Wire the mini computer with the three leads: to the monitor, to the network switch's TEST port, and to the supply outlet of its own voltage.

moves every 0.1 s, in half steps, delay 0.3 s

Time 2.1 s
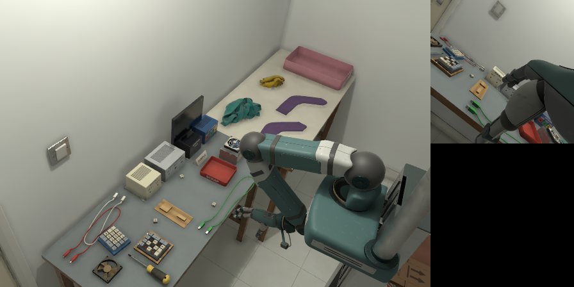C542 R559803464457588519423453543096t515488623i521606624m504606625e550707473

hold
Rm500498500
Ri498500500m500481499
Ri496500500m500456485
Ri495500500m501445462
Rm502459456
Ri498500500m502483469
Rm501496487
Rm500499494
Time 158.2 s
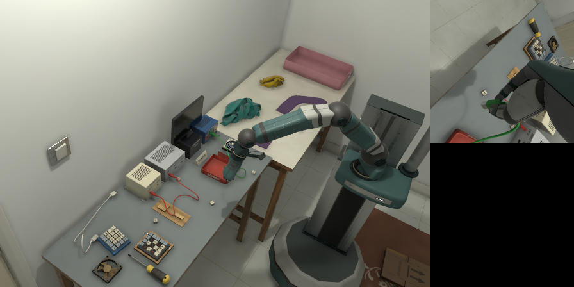C542 R544794521504586551453546425001t516534624i516556625m507545563e636710532

R504480544514416496500
R494488542513416505500
R481498542513424517500
R471506541514430526500
R463514540517436531500
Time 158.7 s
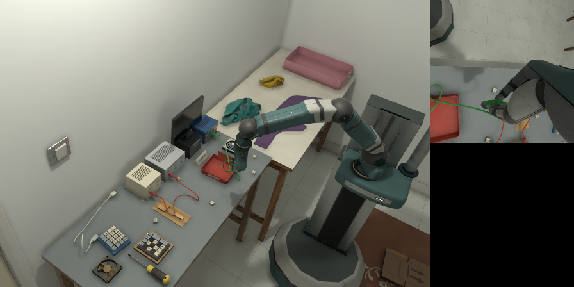C542 R545787532468577555521562425001t516534624i516556625m507545563e639707535

R456522540520442535500
R445534542523448538500
R434546542525456538500
R428558542522470535500
R425566539517482531500
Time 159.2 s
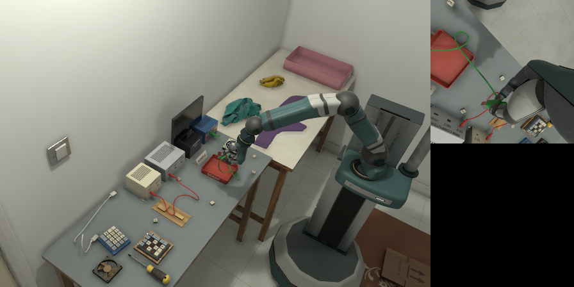C542 R535789542423557529543580458001t516534624i516556625m507545563e643703540

R424572535512490527500
R425574533508496524500
R430580530505498521500
R435584528504500518500
R443588524502502518500
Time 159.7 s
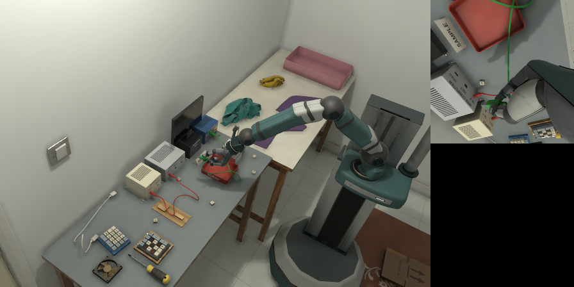C542 R514803552404526514524596484001t516534624i516556625m507545563e632715544

R453590519501502515500
R467578514500502511500
R477562511500502506500
R484548509
R488538509
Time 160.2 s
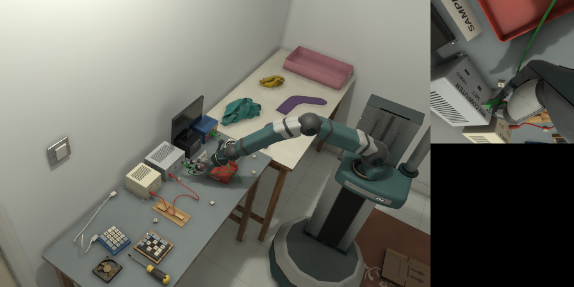C542 R497825559402510514508599488001t516534624i516556625m507545563e618740547

R494522504t500512496i502487495
hold
hold
R495498502501500498500
R490498505501500496500
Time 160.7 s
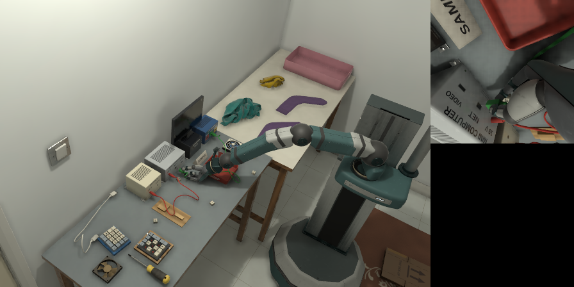C542 R493837561401507515505599488001t516534624i516556625m507545563e615754548

R492498506
R494498504
hold
R497500501
R497500501
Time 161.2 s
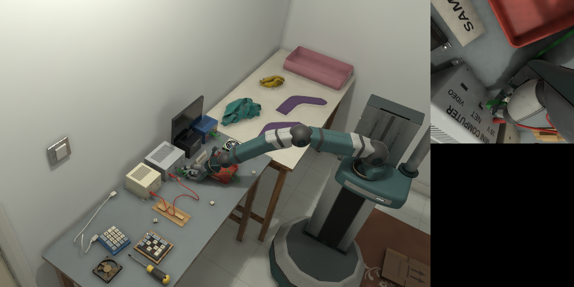C542 R492837562402509515507599488001t515534624i516556625m507545563e614756548

R497500501
hold
hold
R500500500
R498502499
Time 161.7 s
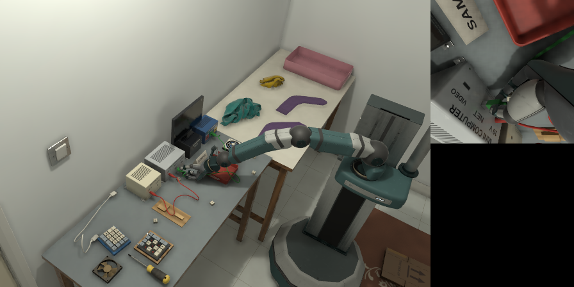C542 R491837562402509516507599488001t515534624i516556625m507545563e614757549

hold
R496502499
hold
R497502501
R497500503
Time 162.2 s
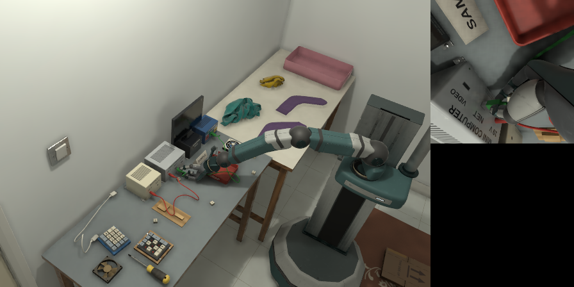C542 R490837562402508515507599488001t515535624i516556625m507545563e614757549

R497500503
R497498503
hold
R496498501
R494498500497502501500
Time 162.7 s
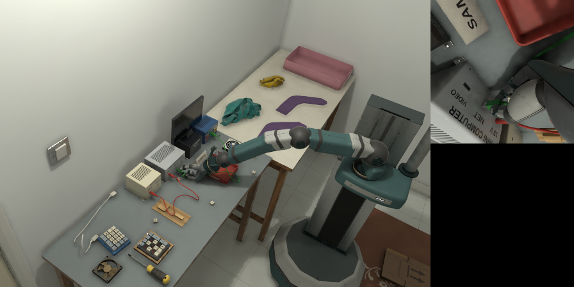C542 R490838563402509516507599488001t514535624i516556625m507545563e614758549

hold
hold
R497500501
hold
Rt502515495i503483493m500500501
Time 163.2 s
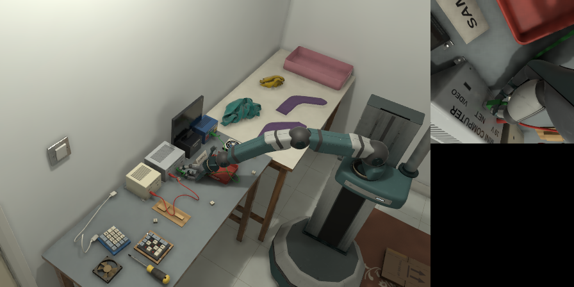C542 R490838563402508516506599487001t514535624i516556625m507545563e614759549

Rt504524490i505474487
R499498502496502501500t504530486i506469483
R497498501494506500500
R495496502491508501500i506469483
R492496504491508501500m500500499
R492498504491508501500
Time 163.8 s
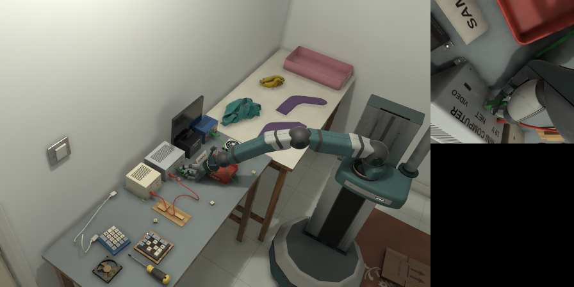C542 R490838563402508517506599486000t514535623i516556625m507545563e614759549

R490498505493506502500
R490498505494506500500
R489498507494506500500
R488496509495506502500
R488494511495506502500
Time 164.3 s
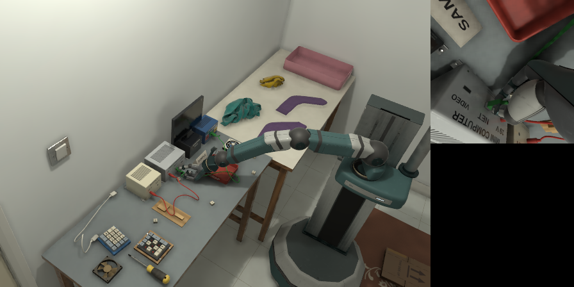C542 R489837563403510523505598478000t512536623i516556625m507545563e614760549

R485494512495506502500
R484492509496506501500
R485492507496506501500
R483492507495506502500
R480492508495506502500
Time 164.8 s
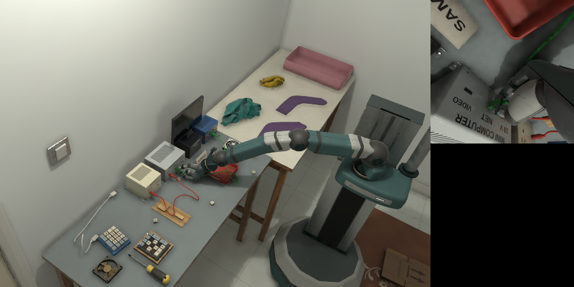C542 R488837564404511527503596473000t512537623i516556625m507545563e614762549

hold
R483492511
hold
hold
R489496507508494503500t507526489i506469484
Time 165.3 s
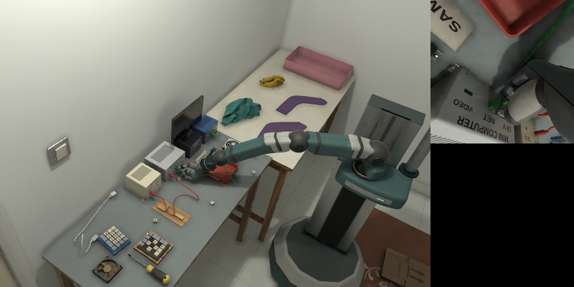C542 R488837564406513530503595468000t511537622i516556625m507545563e614763549

R494498504514488503500t507524491i505471486
R497500501515488501500t506522491i505473487
R500500500513488500500t506521492i505474488
R501500498511492500500t505521492i504475489
R501500498506494500500t505521492
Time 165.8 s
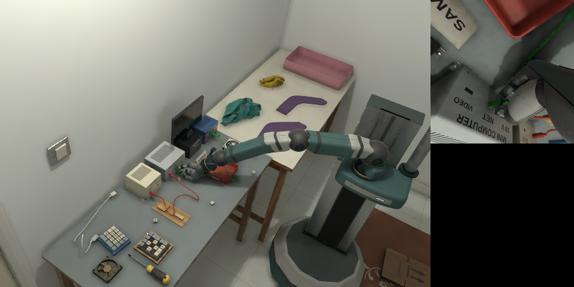C542 R488837564404511527503596473000t512537623i516557626m507545563e614762549

Rt504521493i504476490
R501498498
hold
hold
R500500500
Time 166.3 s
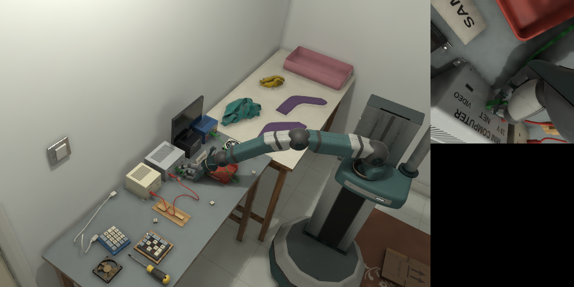C542 R488837564403509521505598481000t514535624i517556626m507545562e614761549

Rt502515495i501483493m500499503
Rt502502499i499498498m500498507
Rt501494500i498508499m500499507
Rt501493500i499510499
Rt501492500i499510499m500500502
Rt501496500i500505500m500500502
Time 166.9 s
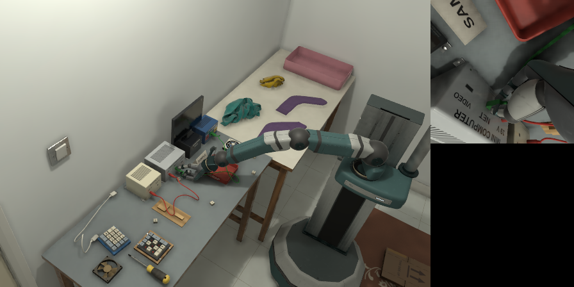C542 R488837564403509521505598481001t514534624i516557626m507543567e614761549

Rt501499500i500504501m499500502
Rt500501500m499500502
R502502501m500500502
Rm500500502
Ri499501500m500500502
Rm500501502
R504502501
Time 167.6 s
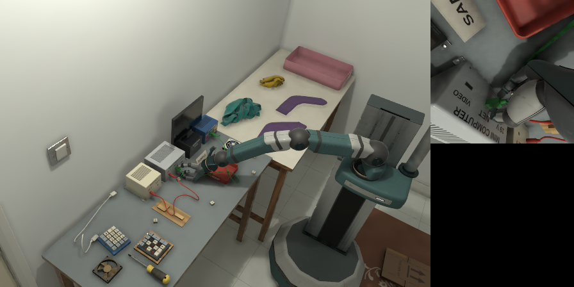C542 R488837563403509521505598481012t515528624i515567625m506543573e614761549

R520502503
R538498507500502500500i500500501m500500501
R544480507i500500501
R540460506498502499500i500499500
R538442501489510496500m500500499
R540432495475522493500
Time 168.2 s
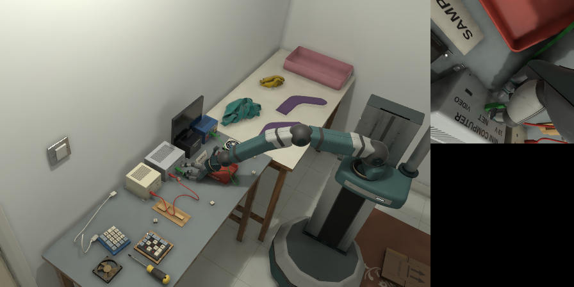C542 R493836564403509522505598481012t515528624i515567626m506544575e615755549

R550428486457538489500
R555432481445552487500
R551442486440560489500
R539456497439566493500
R526472509439570498500
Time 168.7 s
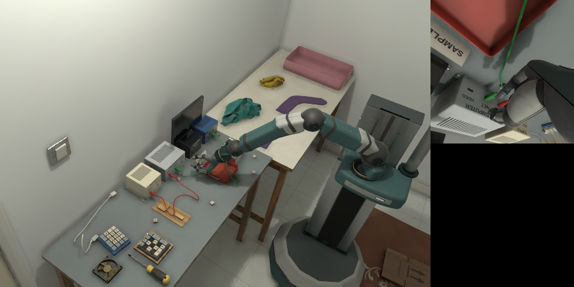C542 R506820564410522538503590457011t515528624i515566626m506544574e621732548

R515484518442572501500
R509492522444572503500
R509492522443572505500
R510492525445572506500
R509492529445572506500
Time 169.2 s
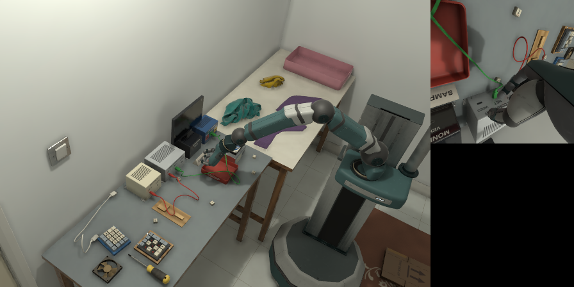C542 R516813566446555564465554424011t515528624i515566626m506544574e627721548

R509494529444572508500
R510496531446572509500
R507502534446574509500
R499512540447574511500
R490524545449574514500
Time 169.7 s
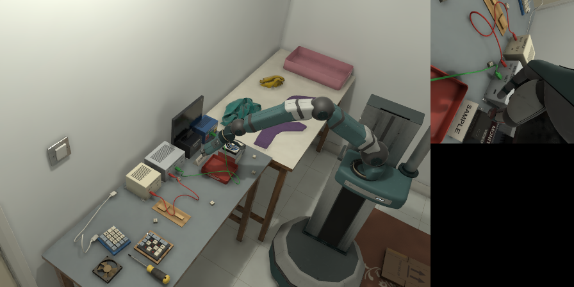C542 R520812573484585551416515448011t515528624i515566626m506544574e628720552

R488534551449574514500
R484540552450572514500
R484542552452566515500
R487536542464554513500
R491526531473538510500
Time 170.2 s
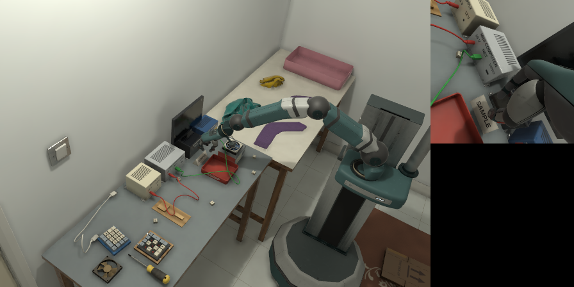C542 R519819584496600508401494515011t515528624i515566626m506544574e627725559

R497512516487520506500
hold
R500500500500500500500
hold
hold
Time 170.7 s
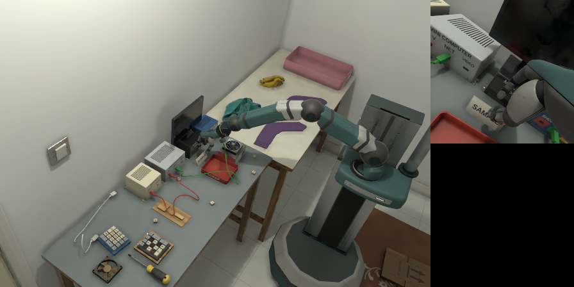C542 R516826591486598485414495551011t515528624i515566626m506544574e624733565

R496522505
R490542509
R486546510
R491542507
R497538503
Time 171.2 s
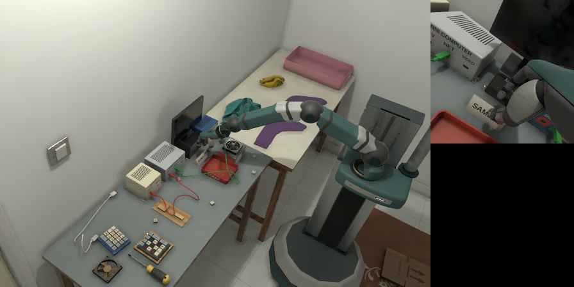C542 R515829591486598486414495551011t515528624i515566626m506544574e623735565

R500532500499500502500
R500518500
hold
R500498500500500500500
Rt500504500i501494500
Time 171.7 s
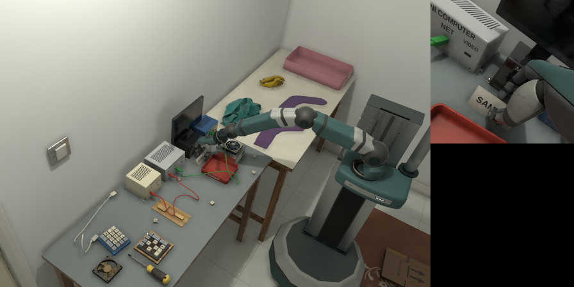C542 R513839593486598486414495551011t515528624i515566626m506544574e620745566

hold
Rt500504500i501493500
Rt500504500i501493500
R500500500t500504500i501493500
Rt500501500i500496499
Rt500505498i501493497m500500498
